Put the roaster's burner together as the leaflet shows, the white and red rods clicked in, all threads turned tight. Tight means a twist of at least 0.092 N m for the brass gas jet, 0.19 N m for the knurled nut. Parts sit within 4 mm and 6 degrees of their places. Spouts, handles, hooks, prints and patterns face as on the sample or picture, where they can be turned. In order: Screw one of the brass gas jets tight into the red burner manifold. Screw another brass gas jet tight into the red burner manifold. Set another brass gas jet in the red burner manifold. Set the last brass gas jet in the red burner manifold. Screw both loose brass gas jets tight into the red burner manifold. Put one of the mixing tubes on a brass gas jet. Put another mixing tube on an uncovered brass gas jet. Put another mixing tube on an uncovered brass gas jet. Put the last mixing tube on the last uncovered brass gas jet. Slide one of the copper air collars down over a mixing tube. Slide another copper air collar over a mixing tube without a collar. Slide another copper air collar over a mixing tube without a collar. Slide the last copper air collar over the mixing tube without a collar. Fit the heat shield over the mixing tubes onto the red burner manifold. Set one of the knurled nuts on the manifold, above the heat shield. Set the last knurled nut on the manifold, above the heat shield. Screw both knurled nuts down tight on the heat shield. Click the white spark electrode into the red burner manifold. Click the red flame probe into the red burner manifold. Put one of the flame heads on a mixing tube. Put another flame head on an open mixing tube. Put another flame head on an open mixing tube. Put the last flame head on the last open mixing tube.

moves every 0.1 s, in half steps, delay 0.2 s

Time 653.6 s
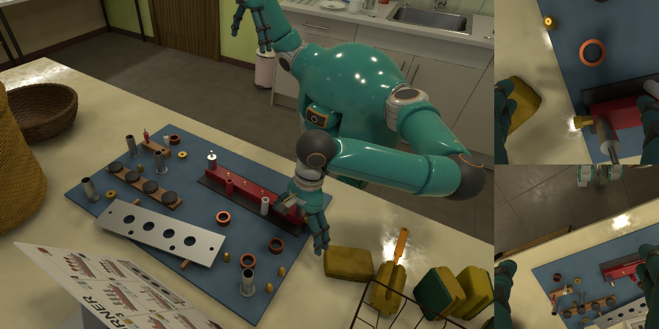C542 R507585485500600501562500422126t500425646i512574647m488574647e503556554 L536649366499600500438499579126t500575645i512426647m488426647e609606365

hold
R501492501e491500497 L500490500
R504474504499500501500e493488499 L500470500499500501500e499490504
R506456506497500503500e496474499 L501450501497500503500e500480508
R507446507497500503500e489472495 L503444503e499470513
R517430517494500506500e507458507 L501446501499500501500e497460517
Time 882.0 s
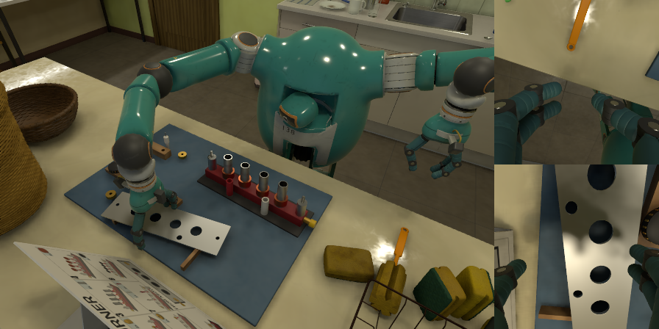C542 R450655372503600503537497593111t500436646i512563647m488564646e444599444 L612623391499600499404500528032t500525645i512476647m488476647e679570424

hold
hold
Rt500502500i500498500m500498500
R501502498t500503501i500496501m500496501
Rt500501500i500499500m500498500
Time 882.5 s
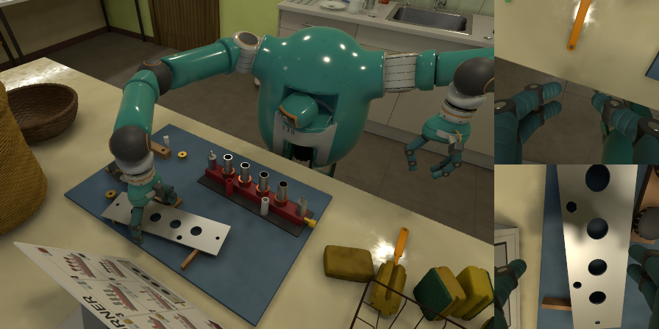C542 R450652372503600503537497593110t500436646i512563647m488563647e444597444 L612623391499600499404500528032t500525645i512476647m488476647e679570424

Rt500504501i500495501m500495501
Rt500511501i500490501m500490501
Rt500501500i500499500m500499500
Rt500496499i500504499m500504499
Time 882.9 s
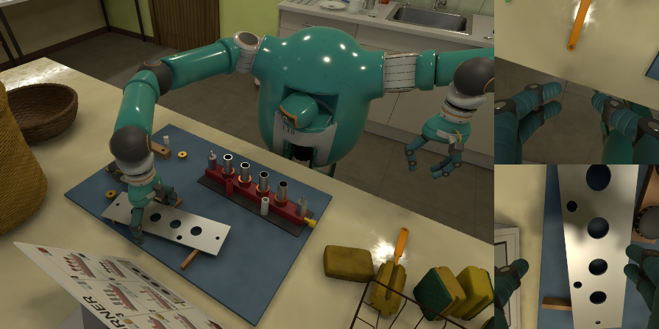C542 R450652372503600503537497593102t500439647i512559647m488559647e444597444 L612623391499600499404500528032t500525645i512476647m488476647e679570424

R502500501500490500500
R502500501500476500500
R502498504500458500500
R504498505498442499500
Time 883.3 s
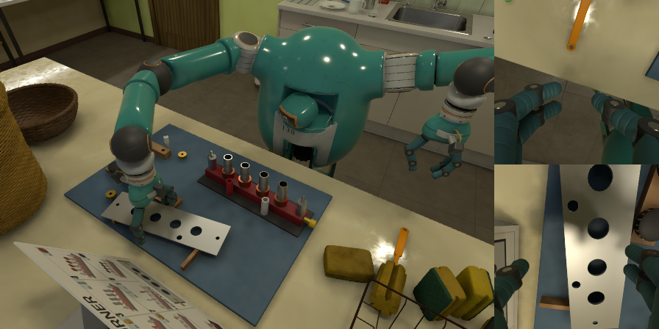C542 R450652372502600503532497595105t500438646i512560647m488560647e444597444 L612623391499600499404500528032t500525645i512476647m488476647e679570424

R504498505497432498500
R504498505498428499500
R504500505498426499500
R506500506498424499500
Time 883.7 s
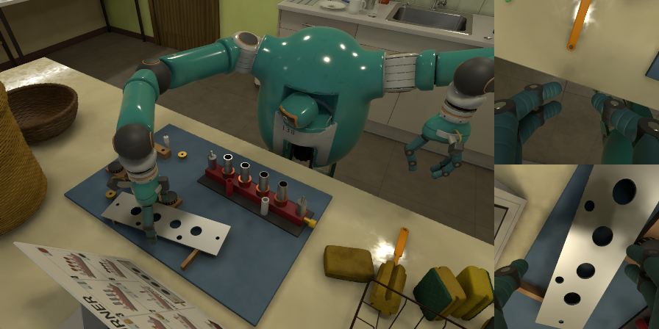C542 R451651373502600502487499599106t500438646i512561647m488561646e443597445 L612623391499600499404500528032t500525645i512476647m488476647e679570424

R504500508498424499500
R506500506497426501500
R504500505497426501500
R504500505500426500500
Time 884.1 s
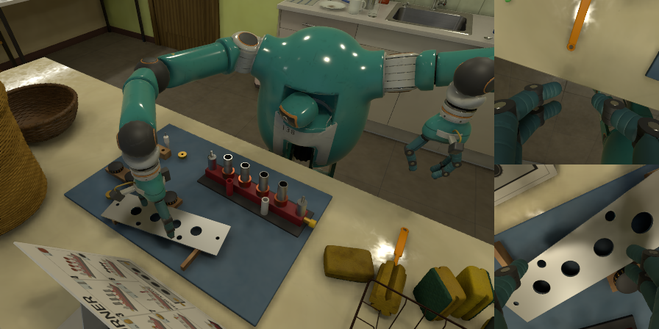C542 R452651374501600500436501577106t500438646i512561647m488561646e441597447 L612624391499600499404500528032t500525645i512476647m488476647e679570424

R506500506500426500500
R506500506497424501500
R504500505497426501500
R506500506499426502500
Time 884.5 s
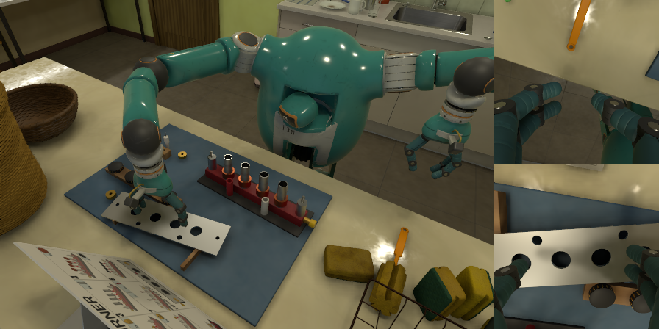C542 R453651375501600499405501530106t500438646i512561647m488561646e440597448 L612624391499600499404500528032t500525645i512476647m488476647e679570424

R506502506499426502500
R504502505499424502500
R504502505499424502500
R504502505499426502500
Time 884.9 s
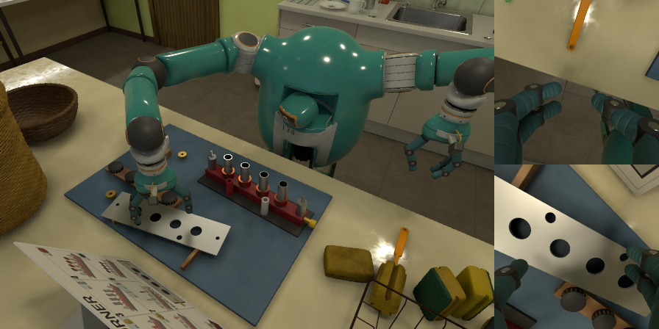C542 R454651377500600497403500474106t500438646i512561647m488561646e439597450 L612624391499600499404500528032t500525645i512476647m488476647e679570424

R504502505499428502500
R504502505501430503500
R504502505501436503500
R502502504499448502500
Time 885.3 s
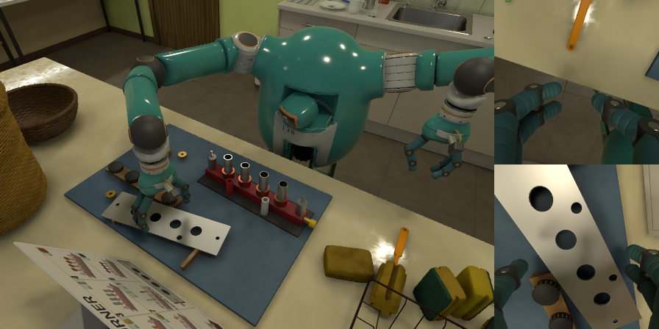C542 R455651378500600496427498432106t500438646i512561647m488561646e438598452 L612624391499600499404500528032t500525645i512476647m488476647e679570424

R503500502499464502500
R502500501499476502500
R500500500500488500500
hold
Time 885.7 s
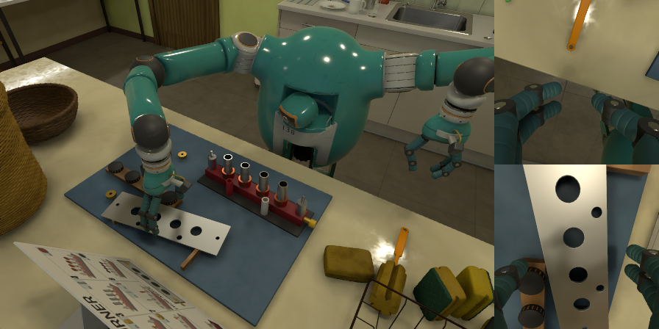C542 R456652378500600495461496408106t500438646i512561647m488561646e437598452 L612623391499600499404500528032t500525645i512476647m488476647e679570424

hold
R502512501
R503524499
R503536499
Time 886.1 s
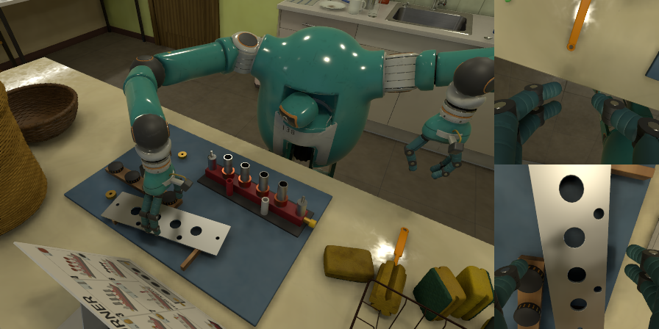C542 R456652378500600495464496407106t500438646i512561647m488561646e437598452 L612624391499600499404500528032t500525645i512476647m488476647e679570424

R500540500
R500534500
R500524500
R500512500
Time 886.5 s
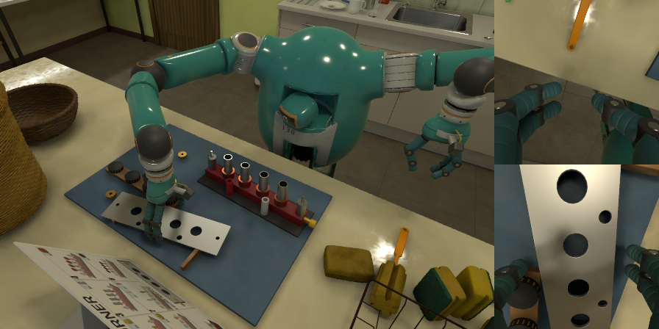C542 R456660378500600496464496407106t500438646i512561647m488561646e437601452 L612624391499600499404500528032t500525645i512476647m488476647e679570424

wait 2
Rt500505500i500496500m500495500
Rt500513500i500488500m500488500
R500498500i500488500m500487500
Ri500488500m500488500
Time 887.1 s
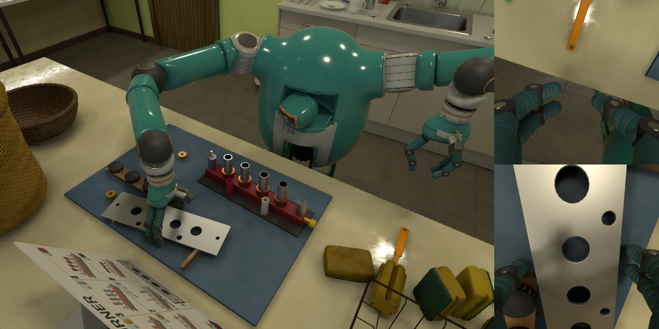C542 R456662378500600495464496407104t500439646i512560647m488560646e437603452 L612624391499600499404500528032t500525645i512476647m488476647e679570424

Rt500497500i500499500m500499500
Rt500509501i500490501m500490501
Rt500526499i500480500m500480500
Rt500538495i500472497m500472497
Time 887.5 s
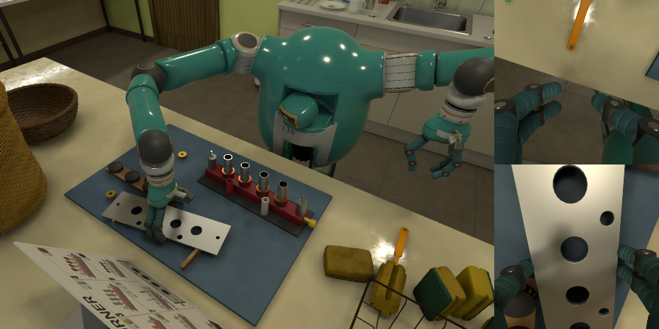C542 R456662378500600495464496407088t500445646i512551646m488551646e437603452 L612624391499600499404500528032t500525645i512476647m488476647e679570424

R500500500m500473497
R500494500t500540492i500469495m500468495
R500486500502500501500
Rt500539491i500468494m500468494
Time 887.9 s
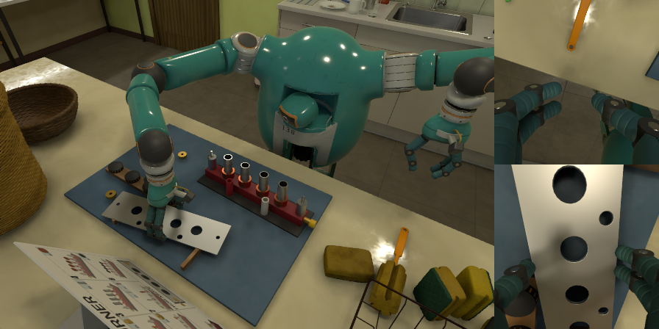C542 R456661378500600495464496407084t500447646i512548647m488549647e437603452 L612623391499600499404500528032t500525645i512476647m488476647e679570424

Rt500534494i500471495m500471495
R500496500t500530495i500474496m500473496
Rt500527496i500476497m500475497
Rt500525497i500478497m500477497
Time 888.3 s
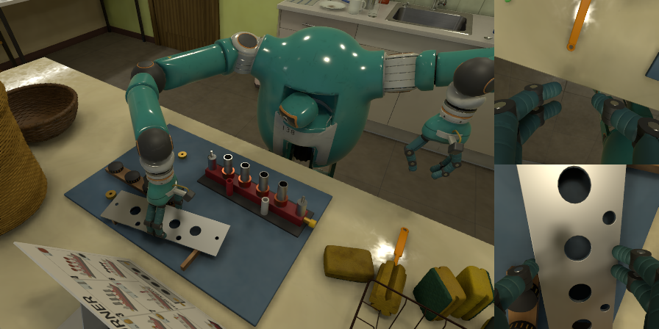C542 R456660378500600496464496407077t500451646i512546647m488546647e437602452 L612624391499600499404500528032t500525645i512476647m488476647e679570424

R500504500t500524497m500478497
R500512500t500523498i500479498m500479498
R502512501i500480498
Rt500522498m500480498
hold
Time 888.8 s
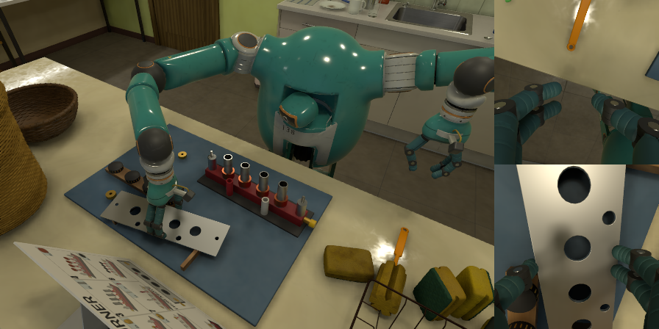C542 R456660378499600495464495407077t500451645i512545647m488545647e437602452 L612623391499600499404500528032t500525645i512476647m488476647e679570424

hold
Rt500516499i500485499m500485499
Rt500506500i500495500m500495500
Rt500499500i500501500m500501500
Rt500498500i500502500m500502500
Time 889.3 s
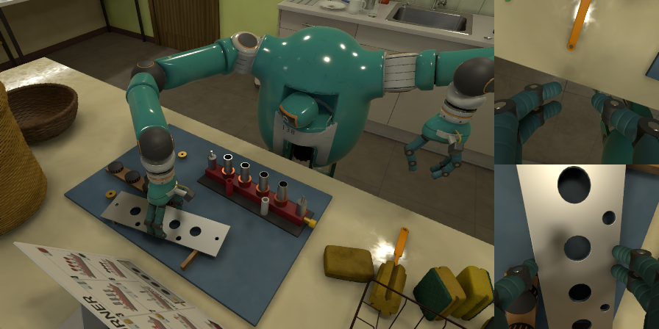C542 R456660378499600494464494407077t500451645i512546647m488546647e437602453 L612624391499600499404500528032t500525645i512476647m488476647e679570424

Rt500497500i500504500m500504500
Rt500496500i500505500m500505500
Rt500489500i500514500m500514500
Rt500488500i500520500m500520500
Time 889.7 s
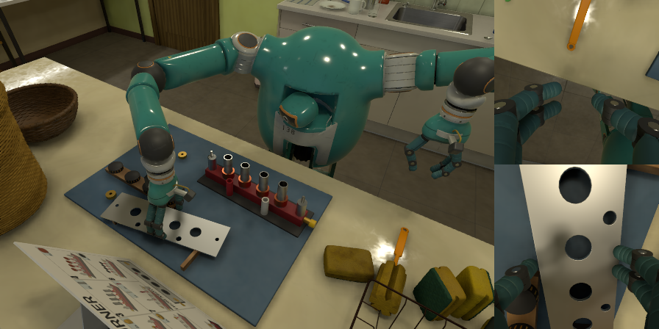C542 R456660378499600494464494407081t500449645i512547646m488547646e437602453 L612624391499600499404500528032t500525645i512476647m488476647e679570424

Ri500520499m500520499
Ri500514499m500514499
Ri500507499m500508499
Ri500502500m500503500
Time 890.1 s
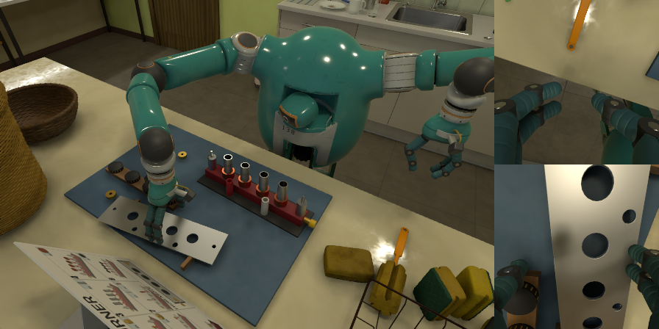C542 R456661378499600495464495407112t500437646i512566646m488565646e437602452 L612624391499600499404500528032t500525645i512476647m488476647e679570424

Ri500498500m500499500
Ri500496500m500496500
R499504502i500494501m500494500
R499496502i500493501m500493501
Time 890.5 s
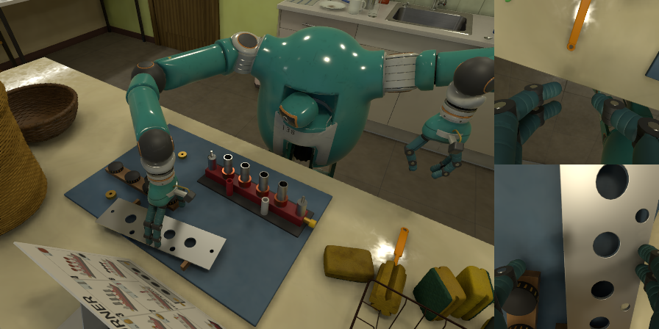C542 R456661378499600495464495407120t500435645i512573645m488573645e437602452 L612623391499600499404500528032t500525645i512476647m488476647e679570424

R499484502i500493502m500493501
R500470500i500494501m500495501
R500460500i500497501e500474500
R500464500i500499500
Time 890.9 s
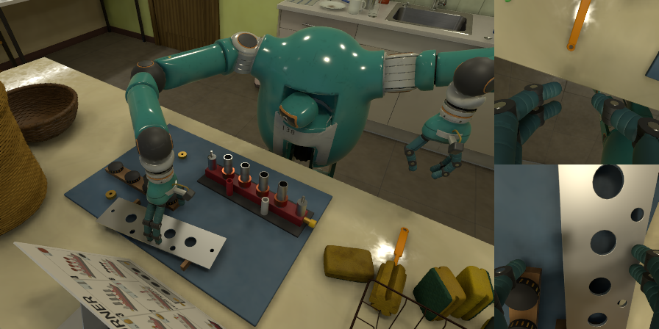C542 R456658378500600496464496407113t500435645i512565646m488565646e437602452 L612623391499600499404500528032t500525645i512476647m488476647e679570424

R500474500
R500486500
hold
hold
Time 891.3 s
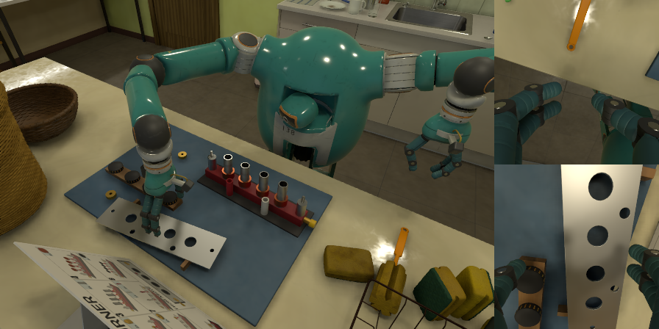C542 R456651378500600496464496407111t500435646i512563647m488563646e437597452 L612623391499600499404500528032t500525645i512476647m488476647e679571424

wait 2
Rt500502501i500498501m500497501
R498502499t500507501i500494501m500493501
Rt500502500i500498500m500497500
R500502500t500507501i500494501m500494501
R500502500t500498499i500502499m500502499
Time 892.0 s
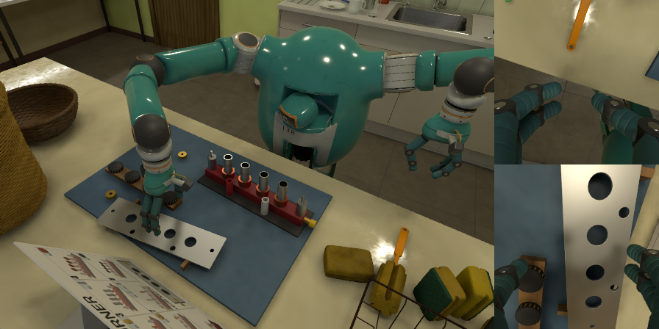C542 R456652378500600496464496407104t500439646i512560647m488559647e437597452 L612623391499600499404500528032t500525645i512476647m488476647e679571424

hold
Ri500503499m500504499
Rm500502500
hold
R498502492
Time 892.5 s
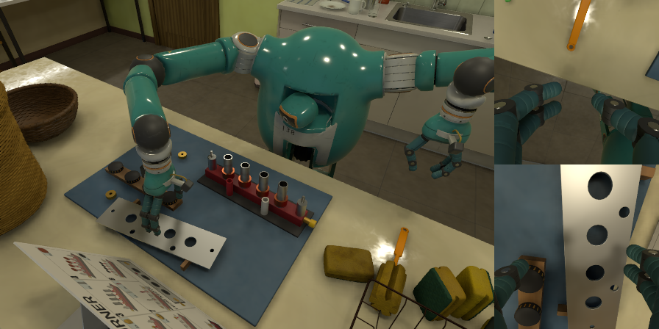C542 R456652378500600496464496407104t500439646i512561647m488560646e437597452 L612623391499600499404500528032t500525645i512476647m488476647e679571424

R496506481500502500500
R491514470500504500500
R490522464498504499500
R493532474498504499500
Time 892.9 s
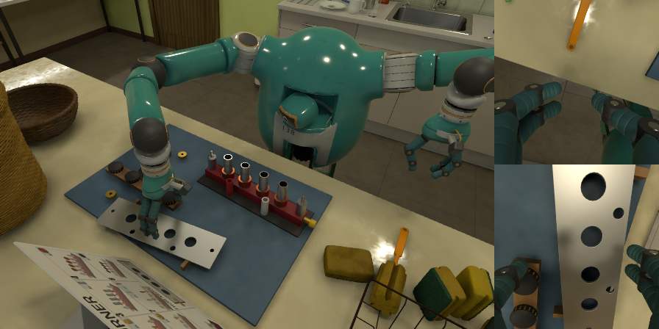C542 R455653376500600496463496407106t500438645i512561646m488561646e438598450 L612623391499600499404500528032t500525645i512476647m488476647e679571424

R497538491500504500500
R498532499
R500520500
R500510500
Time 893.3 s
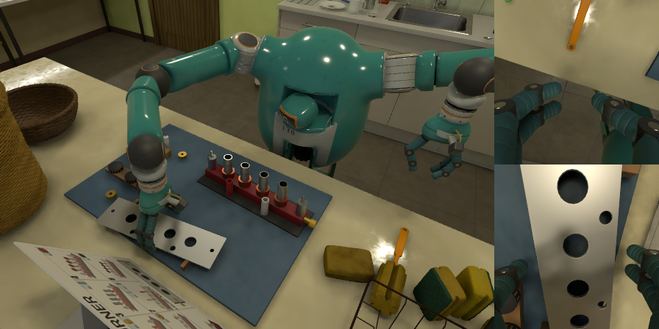C542 R454660371500600496460496408106t500438645i512561646m488561646e441601446 L612624391499600499404500528032t500525645i512476647m488476647e679571424

hold
hold
Rt500505500i500495500m500495500
Rt500513500i500488500m500488500
Ri500488500m500488500
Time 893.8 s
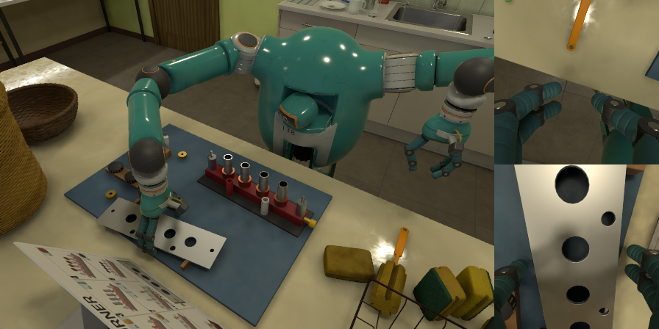C542 R454662371500600496460496408106t500438645i512561646m488561646e441602446 L612623391499600499404500528032t500525645i512476647m488476647e679571424

Ri500488500m500488500
Rt500499501i500496501m500496501
Rt500515501i500485500m500486500
Rt500532498i500476499m500476499
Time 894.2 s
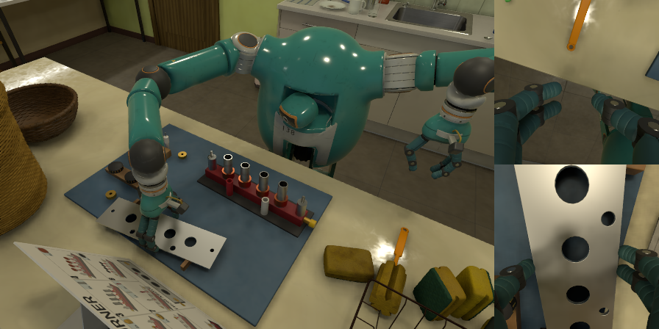C542 R454662371500600496460496408087t500447645i512551646m488551646e441602446 L612624391499600499404500528032t500525645i512476647m488476647e679571424

Rt500537495i500473497m500474497
Rt500539493i500469496m500469496
R499496502t500540492i500468496m500468496
R499494502t500537492i500469495m500469495
